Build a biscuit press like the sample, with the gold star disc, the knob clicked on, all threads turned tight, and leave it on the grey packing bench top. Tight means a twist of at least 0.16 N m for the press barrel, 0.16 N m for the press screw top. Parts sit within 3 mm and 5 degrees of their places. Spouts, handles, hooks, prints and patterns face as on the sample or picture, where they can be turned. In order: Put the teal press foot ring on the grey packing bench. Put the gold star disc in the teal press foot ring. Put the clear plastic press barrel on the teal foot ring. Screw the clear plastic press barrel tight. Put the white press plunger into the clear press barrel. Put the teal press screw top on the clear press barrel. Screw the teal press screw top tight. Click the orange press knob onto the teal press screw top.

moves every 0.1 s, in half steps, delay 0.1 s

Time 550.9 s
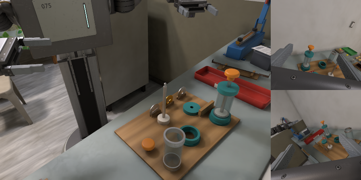C535 R434555374599507515514521403110e320591373 L560552445517508402402495483110e526541573

hold
L499500498
L498504492501502502500
L496512481505506504500e524508489
L493522467508508507500e538510479
L491528455512512509500e556512469
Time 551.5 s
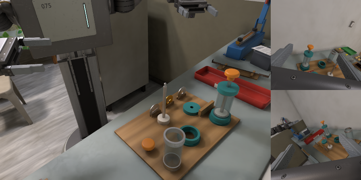C535 R434555374599507515514521403110e320591373 L559553443514510402401494485110e529542571

L486536442516516512500e570514457
L483540432518518511500e581512444
L476544424520518512500e589514430
L470546418525520511500e596506414
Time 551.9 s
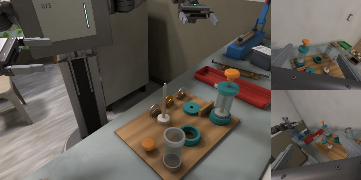C535 R434555374599507515514521403110e320591373 L556561430502522402401487495110e544544560

L466544414527520508500e599506399
L463542413530520504500e596498389
L461536414531518501500e589500380
L460530417531516499500e584490371
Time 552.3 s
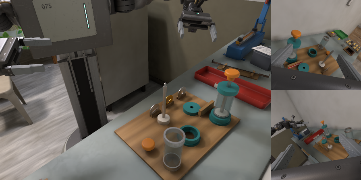C535 R434555374599507515513521403110e320591373 L550569416490537408401484504110e561545540

L461524421529514495500e572484366
L463520425527512492500
L464512431525510488500
L467504436523508485500
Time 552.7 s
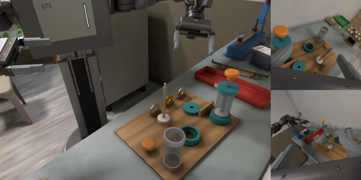C535 R434555374599507515513521403110e320591373 L543573401484554417402486510110e573541515

L469500444521506484500
L475496452517504486500
L478492460513504486500
L482492469509502488500
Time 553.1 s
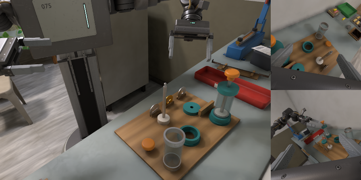C535 R434555374599507515513521403110e320591373 L537573391486565426401494513110e576536494

L486492476508502489500
L491494484
L493496492503500496500
hold
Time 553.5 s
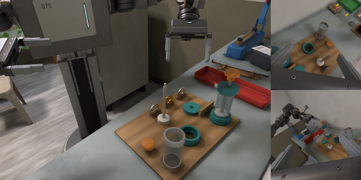C535 R434555374599507515514521403110e320591373 L535572387489569429401500514110e576533486

hold
L500500500
hold
L501500497500500500482
L509500483
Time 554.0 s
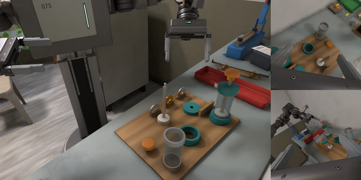C535 R434555374599507515514521403110e320591373 L534572386490569429401500514110e576533485

L523500467e498496480
L534508447e498496471
L538518437
L531536441
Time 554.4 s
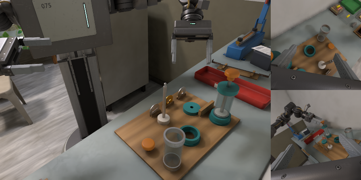C535 R434555374599507515514521403110e320591373 L539573379490569429401500514092e576533480

L520554454500500500500
L507584471
L496604484
L488620491
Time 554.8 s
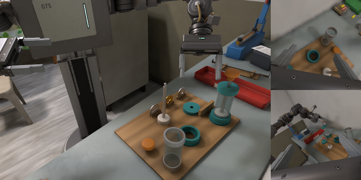C535 R434555374599507515514521403110e320591373 L542584371490570429401500514092e576539476

L485626490
L485622490e498550485
L488608491
L490590494
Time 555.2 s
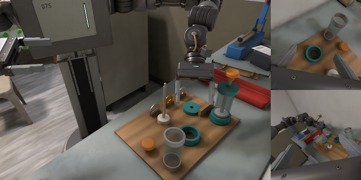C535 R434555374599507515513521403110e320591373 L539607369490570429401500514092e575548473

L491572496
L494552497
L496534497
L497518499
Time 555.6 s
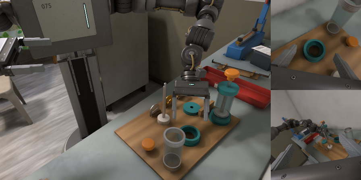C535 R434555374599507515514521403110e320591373 L538620368490570429401500514092e574554471

hold
hold
hold
hold
L499510489500500500494
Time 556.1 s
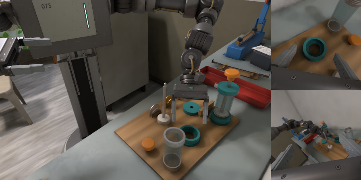C535 R434555374599507515514521403110e320591373 L538622368490570429401500514092e574555471

L498522476
L498530467
L499530469
L497522474
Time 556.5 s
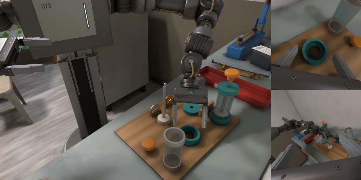C535 R434555374599507515514521403110e320591373 L537626364490570429401500514086e573557466

L497516483
L500508491
hold
hold
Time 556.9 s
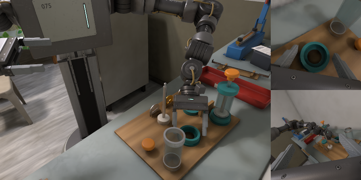C535 R434555374599507515514521403110e320591373 L537628361490570429401500514086e572559463

L500500500500500500477
hold
hold
hold
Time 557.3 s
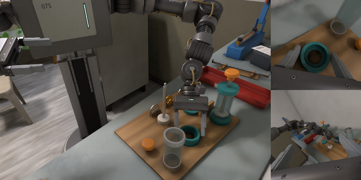C535 R434555374599507515514521403110e320591373 L537628361490570429401500514069e572559463

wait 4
L498476501
L498450501500502500500
L497418499
L497398499500504500500
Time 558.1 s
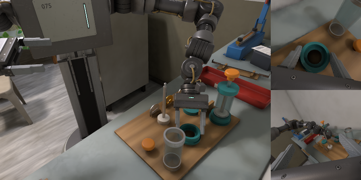C535 R434555374599507515514521403110e320591373 L537623361489569429401500515069e573555464

L495378498500504500500e504432500
L492368498500506500500
L479372496500506500500
L462386494502506499500
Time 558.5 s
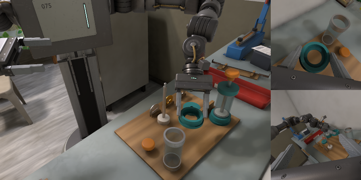C535 R434555374599507515514521403110e320591373 L536601361487569429402500518069e574543464

L437410489502506499500
L414434486500506500500
L392462483500506500500
L375482481500506500500e462468411
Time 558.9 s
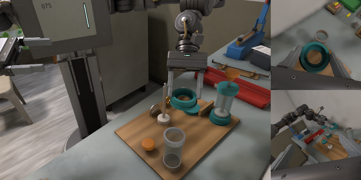C535 R434555374599507515514521403110e320591373 L523585359485570430402500521069e570536455

L362494478500506500500e452474398
L359498478500506500500e443478394
L359500478500506500500e431480389
L362508478500506500500e424482393
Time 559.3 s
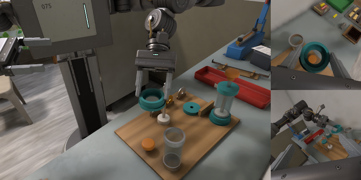C535 R434555374599507515514521403110e320591373 L498583355482570430403500525069e560531436

L375522481500508500500
L390542483500508500500
L415570488500506500500
L438594491500506500500
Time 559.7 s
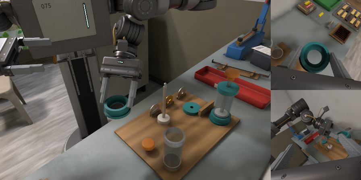C535 R434555374599507515514521403110e320591373 L475589352479570431404500529069e546533419

L463614495500506500500
L481622499499506503500e499602503
L494616501499506503500e507598517
L498602501
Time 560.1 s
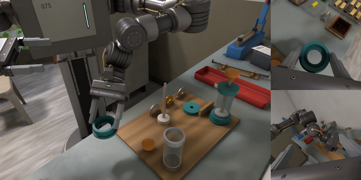C535 R434555374599507515514521403110e320591373 L468610351477570432405500533069e544551418

L501580502500504500500
L499566503
L500550500
L498542501
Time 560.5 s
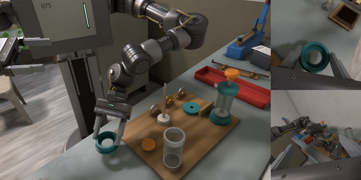C535 R434555374599507515514521403110e320591373 L468626351475570433406500535069e544563420

L500534500
L501528502
hold
hold
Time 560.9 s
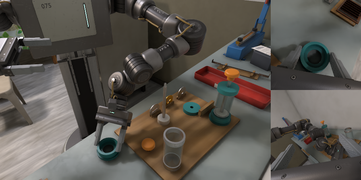C535 R434555374599507515514521403110e320591373 L468631351475570433406500535069e544567421

L500504500
hold
hold
L500500500
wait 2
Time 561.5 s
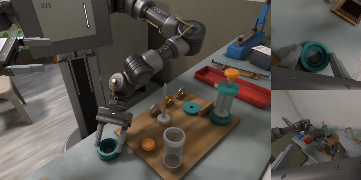C535 R434555374599507515514521403110e320591373 L468631351475570433406500535069e544567422

hold
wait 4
L500500500500500500523
hold
hold
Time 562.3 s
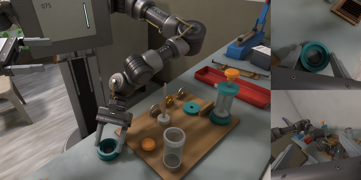C535 R434555374599507515514521403110e320591373 L468631351475570433406500535085e544567421

hold
L501494502
L503478510
R502504499498500501482 L508458523499500498460
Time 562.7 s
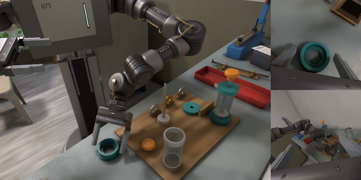C535 R434555374599507515514521403110e320591373 L468630352475570433406500535092e545566422

R506524494496504505500 L521444541499504498460
R511548487494508510500 L534444557500508500460
R518580479492512518500 L555454577498514501460
R523602471488514523500 L568468593498518501460
